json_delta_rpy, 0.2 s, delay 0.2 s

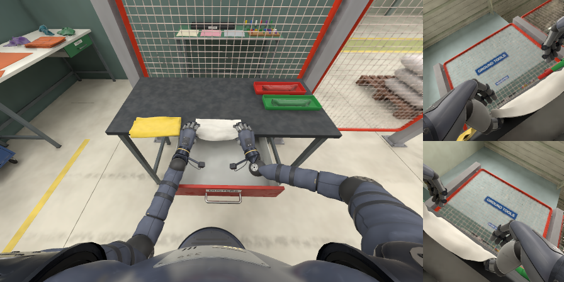R 620 -128 881, 86 22 -46, 45 12 89, 38, tips 15 19 124, 21 72 125, 4 72 125, -12 73 121, -28 77 109. L 630 76 879, 86 -23 -45, -44 12 -89, 37, tips 15 -20 125, 21 -72 125, 4 -72 125, -12 -72 122, -27 -77 109. Base. Head 0 52. Camera 125 0 1431, 62 0 -79, 0 -100 0

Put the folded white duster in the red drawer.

{"right": {"position": {"x": -0.7, "y": -0.3, "z": -2.3}, "grip": 0.27, "thumb": {"thumb_x": 0.0, "thumb_y": 2.1, "thumb_z": 0.0}, "index": {"index_x": 0.0, "index_y": -3.0, "index_z": 0.0}, "middle": {"middle_x": 0.0, "middle_y": -3.0, "middle_z": 0.0}, "ring": {"ring_x": 0.0, "ring_y": -3.0, "ring_z": 0.0}, "little": {"little_x": 0.2, "little_y": -2.9, "little_z": 0.0}}, "left": {"position": {"x": -1.8, "y": 0.1, "z": -1.9}, "grip": 0.25, "thumb": {"thumb_x": 0.1, "thumb_y": -2.7, "thumb_z": 0.0}, "index": {"index_x": 0.0, "index_y": 3.0, "index_z": 0.0}, "middle": {"middle_x": 0.0, "middle_y": 3.0, "middle_z": 0.0}, "ring": {"ring_x": 0.0, "ring_y": 3.5, "ring_z": 0.0}, "little": {"little_x": -0.1, "little_y": 2.6, "little_z": 0.1}}}
